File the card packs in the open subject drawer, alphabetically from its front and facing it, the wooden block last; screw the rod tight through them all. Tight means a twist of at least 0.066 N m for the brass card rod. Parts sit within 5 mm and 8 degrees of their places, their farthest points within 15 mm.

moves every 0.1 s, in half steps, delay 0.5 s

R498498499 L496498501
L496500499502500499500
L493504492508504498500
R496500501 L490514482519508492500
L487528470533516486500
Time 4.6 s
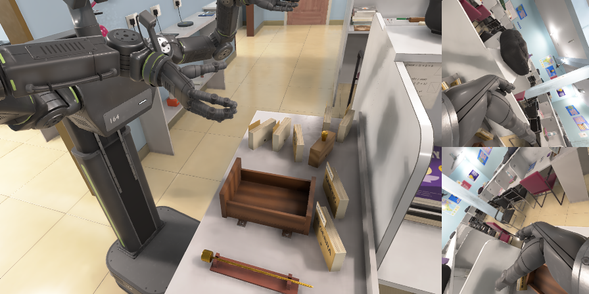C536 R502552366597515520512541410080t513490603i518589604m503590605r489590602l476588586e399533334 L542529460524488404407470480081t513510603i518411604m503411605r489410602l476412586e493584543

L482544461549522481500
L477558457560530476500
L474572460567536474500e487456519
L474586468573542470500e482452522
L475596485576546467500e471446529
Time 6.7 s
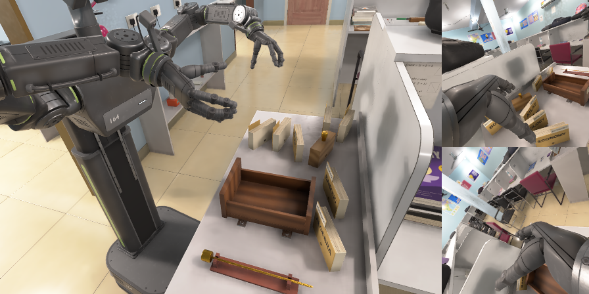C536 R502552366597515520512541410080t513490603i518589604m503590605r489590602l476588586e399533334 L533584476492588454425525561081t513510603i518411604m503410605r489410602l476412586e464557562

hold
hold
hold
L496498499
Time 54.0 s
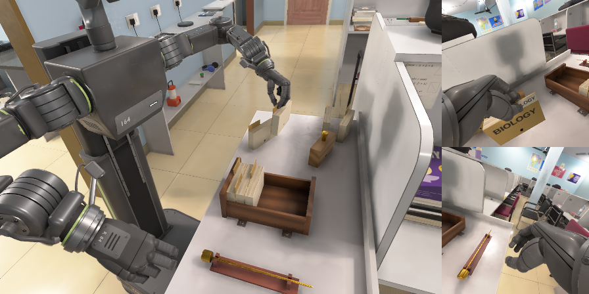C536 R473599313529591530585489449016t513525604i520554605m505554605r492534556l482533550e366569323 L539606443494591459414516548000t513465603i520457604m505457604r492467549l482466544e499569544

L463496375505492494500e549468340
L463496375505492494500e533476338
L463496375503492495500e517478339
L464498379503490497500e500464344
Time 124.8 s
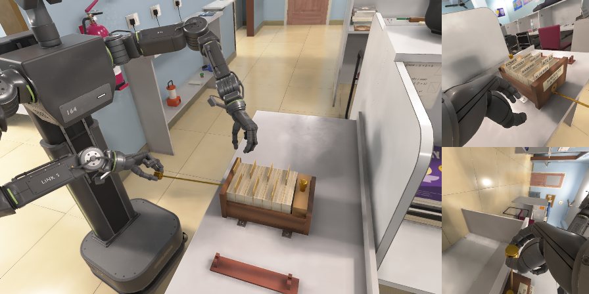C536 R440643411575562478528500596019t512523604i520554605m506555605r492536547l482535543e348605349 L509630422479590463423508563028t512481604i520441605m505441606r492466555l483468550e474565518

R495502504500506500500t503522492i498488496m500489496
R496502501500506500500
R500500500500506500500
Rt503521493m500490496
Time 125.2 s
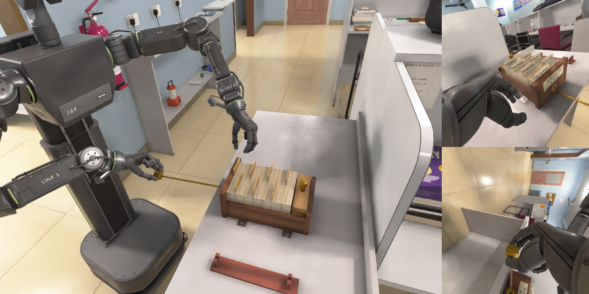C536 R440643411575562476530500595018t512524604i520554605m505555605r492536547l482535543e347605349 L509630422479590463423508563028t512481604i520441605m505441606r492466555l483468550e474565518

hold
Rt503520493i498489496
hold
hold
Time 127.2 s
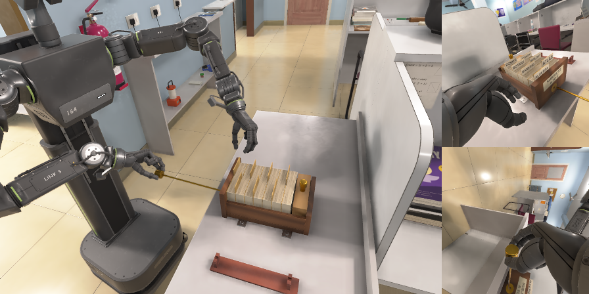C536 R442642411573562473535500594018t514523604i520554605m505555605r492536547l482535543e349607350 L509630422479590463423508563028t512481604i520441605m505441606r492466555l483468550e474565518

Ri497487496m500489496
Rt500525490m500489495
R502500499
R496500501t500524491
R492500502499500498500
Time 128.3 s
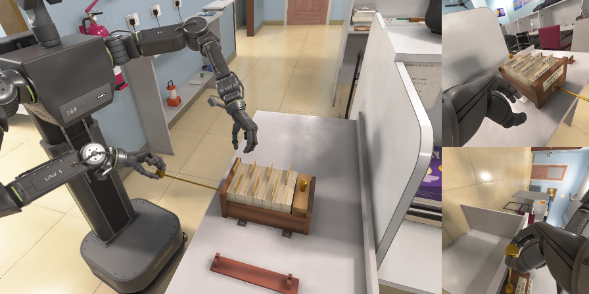C536 R442642411574562473534500594018t513524604i519555605m505555605r492536547l482535543e350606350 L509630421479590463423508563028t512481604i520441605m505441606r492466555l483468550e474565518

R498498501t500521492
Rt501521493m500490496
Rt501520493i499489496
hold
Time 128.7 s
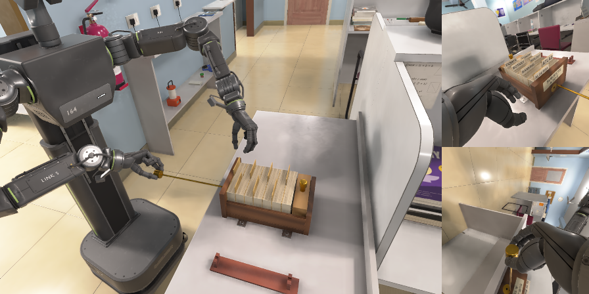C536 R441642411577559474532500595018t513524604i520554605m505555605r492536547l482535543e347607350 L509630422479590463423509563028t512481604i520441605m505441606r492466555l483468550e474565518

R496500501
R492502502501502502500t502522492
R492504502
hold
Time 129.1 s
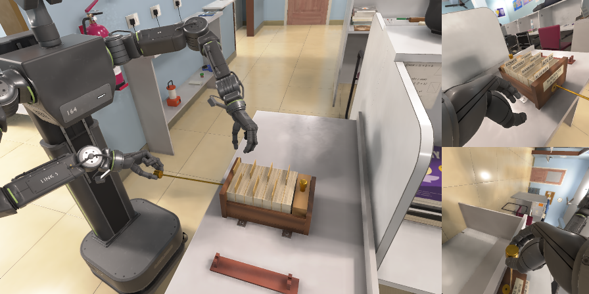C536 R441642411577558474532500595018t512524604i520554605m505555605r492536547l482535543e346607350 L509630422479590463423508563028t512481604i520441605m505441606r492466555l483468550e474565518

R499502502
hold
Rt503523492i497489497m499489496
hold
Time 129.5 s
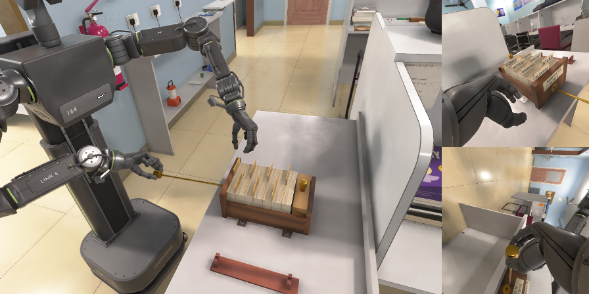C536 R440642411577558474532500595018t512524604i521554605m506555605r492536547l482535543e346607350 L509630422479590463423508563028t512481604i520441605m505441606r492466555l483468550e474565518

hold
R496500501500502500500t503522492
Rt503521493i499488496m500490496
R496502501499504498500
R497502503499504498500t502520493i499489496
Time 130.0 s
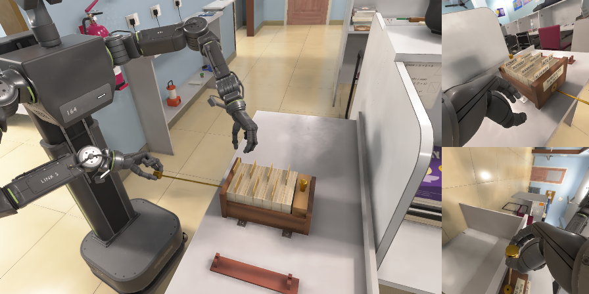C536 R440643411576559474533500595018t512524604i520554605m506555605r492536547l482535543e346608350 L509630422479590463423508563028t512481604i520441605m505441606r492466555l483468550e474565518

R497502503499504498500
R499502502t502520493i498490497m499491496
R500502500499502498500i498489497m499490496
R500500500t503521493
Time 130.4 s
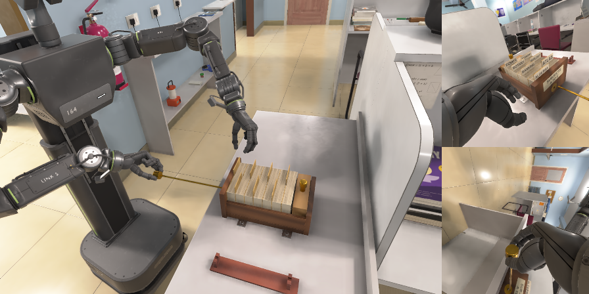C536 R440643411576559473533500594018t512524604i519555605m505555605r492536547l482535543e346608350 L509630422479590463423508563028t512481604i520441605m505441606r492466555l483468550e474565518

hold
hold
R498498501500498500500
R498500501
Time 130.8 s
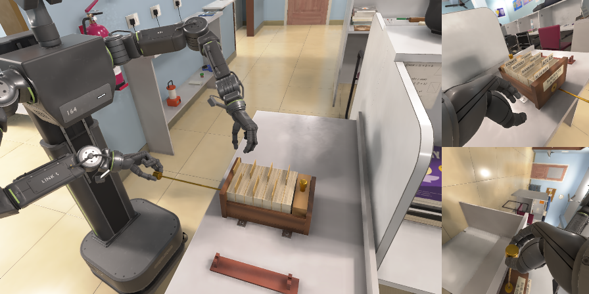C536 R440643412576558471535500594018t513524604i520554605m506555605r492536547l482535543e346609351 L509630422479590463423508563028t512481604i520441605m505441606r492466555l483468550e474565518

R499500498500496500500t502520493
R500502500500496500500
R500500500
R500500500
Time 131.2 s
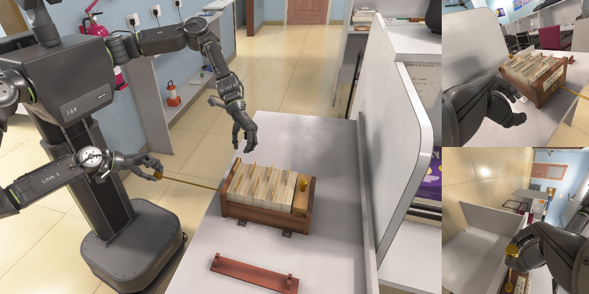C536 R440644411576558471536500593018t513524604i520555605m505555605r492536547l482535543e345610352 L509630422479590463423508563028t512481604i520441605m505441606r492466555l483468550e474565518

R500500500500498500500
R500500500
hold
hold
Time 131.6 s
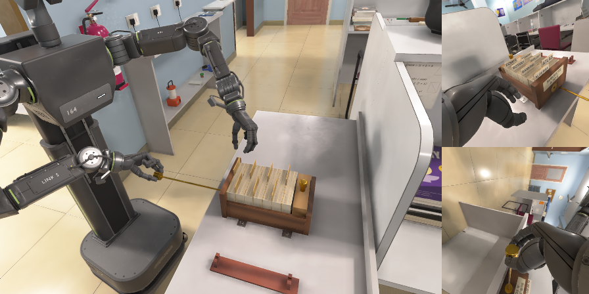C536 R440644411577558472534500594018t513524604i520555605m505555605r492536547l482535543e346609351 L509630422479590463423508563028t512481604i520441605m505441606r492466555l483468550e474565518

R499498502
R501500504
R502500506
R504500505
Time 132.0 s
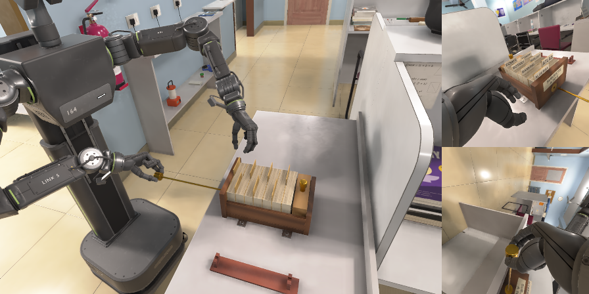C536 R440644411577558473533500594018t513524604i520555605m505555605r492536547l482535543e346609351 L509630422479590463423508563028t512481604i520441605m505441606r492466555l483468550e474565518

R505500503
R508500500
R510498497
R510498497
hold
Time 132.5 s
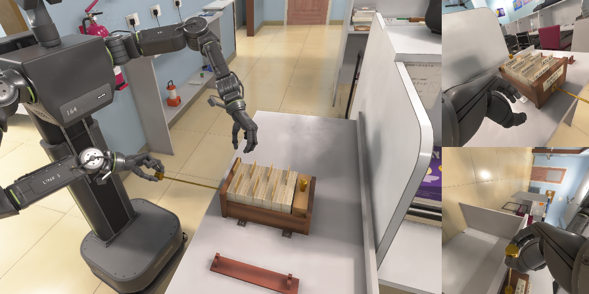C536 R441644412577558473533500594018t513524604i520555605m505555605r492536547l482535543e346609351 L509630422479590463423508563028t512481604i520441605m505441606r492466555l483468550e474565518

hold
hold
R509498495t501520493m500491496 L499490517
R520498490499498498500 L501482533
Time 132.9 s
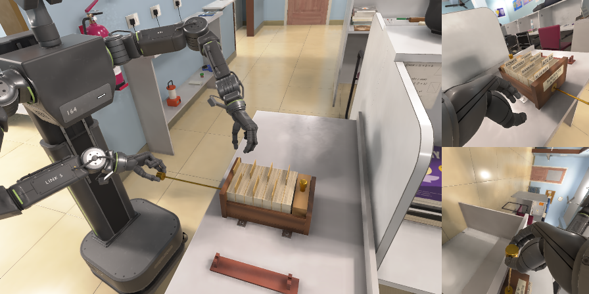C536 R442645412577558473533500594018t513524604i520555605m505555605r492536547l482535543e348609351 L509630422479590463423508563028t512481604i520441605m505441606r492466555l483468550e474565518

R529498485498498499500 L506474555
R533498484496498501500 L507470567
R540498482488498503500 L508466575
R549498481481498508500 L508464575e479494564
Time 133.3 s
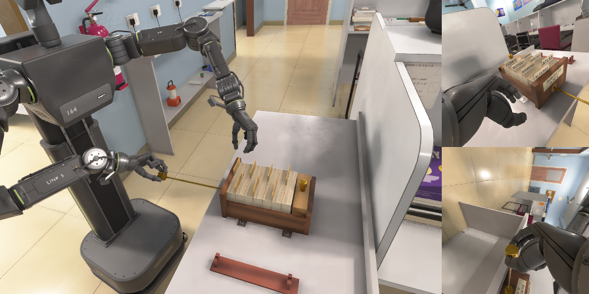C536 R443644411577558473533500594018t513524604i520555605m505555605r492536547l482535543e348609351 L509630422479590463423508563028t512481604i520441605m505441606r492466555l483468550e474565518

R557498481474498510500 L508466577e477496563
R559498482470500511500 L509466574500502500500e476498559
R561498482465500510500 L507470565
R563498481465500510500 L505474551
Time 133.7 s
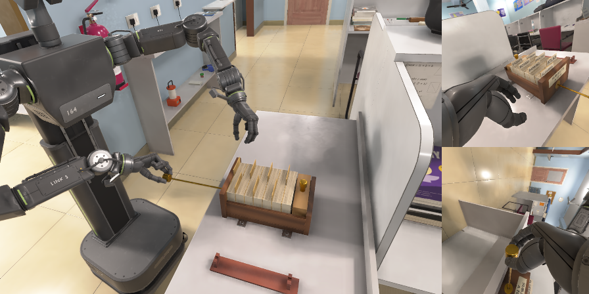C536 R448644409577558473532501595018t513524604i520555605m506555605r492536547l482535543e352607351 L510625431480590462423509563028t512481604i520441605m505441606r492466555l483468550e473564526

R563498481465500510500 L501484533
R563498481468500512500 L498492515
R561498482468500512500
R561500482468500512500
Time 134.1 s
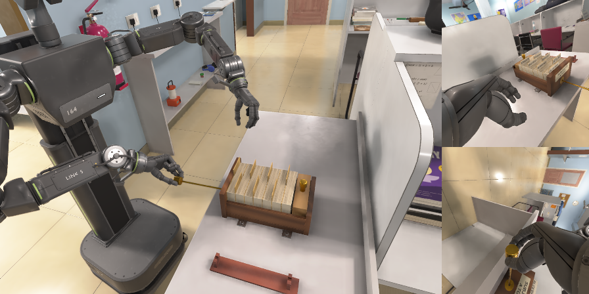C536 R457645405574558467530515594018t513524604i520555605m506555605r492536547l482535543e363603350 L512620442480590462423509563028t512481604i520441605m505441606r492466555l483468550e469563537

R561500482465500510500
R561498482465500510500
R561498482467500510500
R559498482470500511500
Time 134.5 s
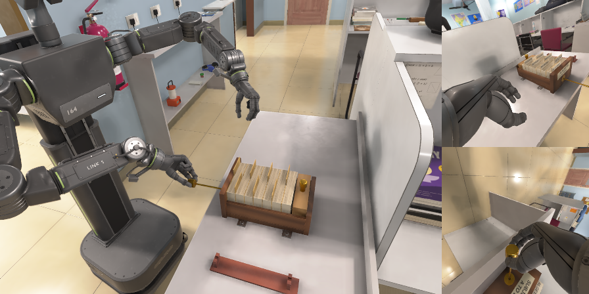C536 R468644402571555455529536589018t513524604i520555605m506555605r492536547l482535543e376598354 L513617449479590462423509563028t512481604i520441605m505441606r492466555l483468550e466563543

R549498483476500509500
R538498487483500505500
R528498490490500503500e528488525
R522498491
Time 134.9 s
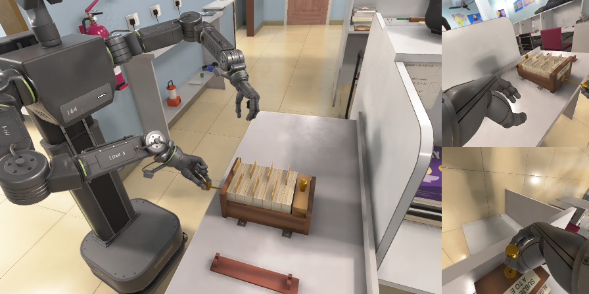C536 R481645397567549443525557578018t513524604i520555605m506555605r492536547l482535543e389594360 L513617449479590463423509564028t512481604i520441605m505441606r492466555l483468550e466563543

R519498492498500501500
R517498493
R517498493
R515498495t501515495i498491497m499493497
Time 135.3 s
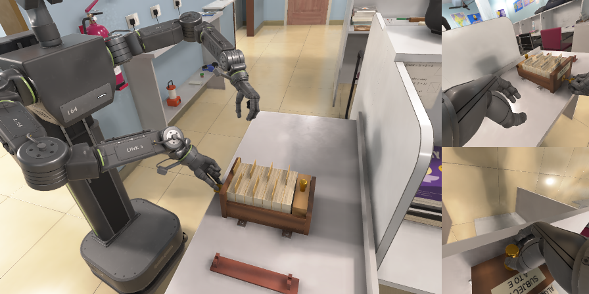C536 R490645394564544437522568570018t513524604i520555605m506555605r492536547l482535543e398590366 L513617449479590463423509564028t512481604i520441605m505441606r492466555l483468550e466563543

R510498497t500505499i499497499m500498499
R504498499499500498500t499500500i500501500m500501501
R499500498498500494500t499499500i500502500m500502501
R496502499497502490500t499499500i500502500m500503500
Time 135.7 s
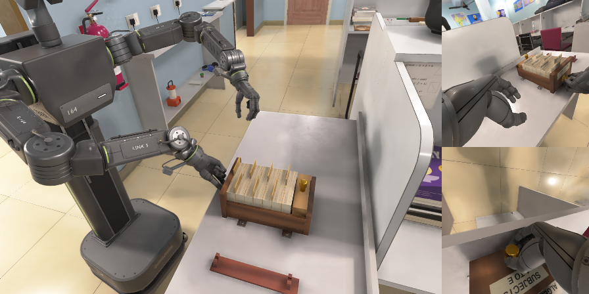C536 R494645393564543436521570568018t513524604i520555605m506555605r492536547l482535543e401589369 L513617449479590463423509564028t512481604i520441605m505441606r492466555l483468550e466563543

R492502502495504485500t499499500i500503500m500504500
R490502503492506481500t499495500i500506500m500507501r500499501l500500501
R488502503493504483500t499494500m500508501r500498503l500499503
R490500503495504485500m500504500r500499505l500499502
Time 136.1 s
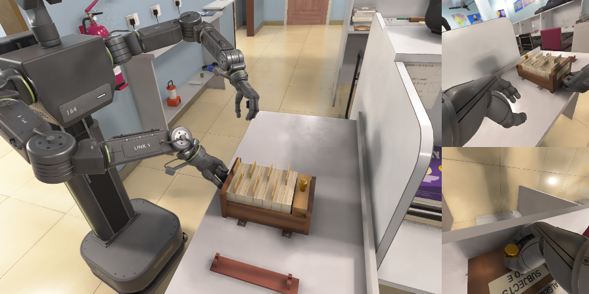C536 R495644393564543436522570569021t514522604i520555605m506555605r492536547l482535543e402589370 L513617449479590462423509564028t512481604i520441605m505441606r492466555l483468550e466563543

R492500502t499499500m500501500l501499504
Ri500502500m500499500r500500502
Rt500501500r500500502l500499503
Rl500499502
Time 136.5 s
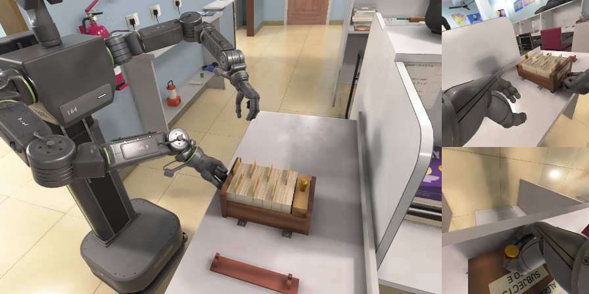C536 R494645393566535433529570566030t513518605i520560605m506561605r492535548l482535544e400591370 L513617449479590462423509564028t512481604i520441605m505441606r492466555l483468550e466563543

Rr500500502l500500502
Ri500503500r500500502
hold
hold
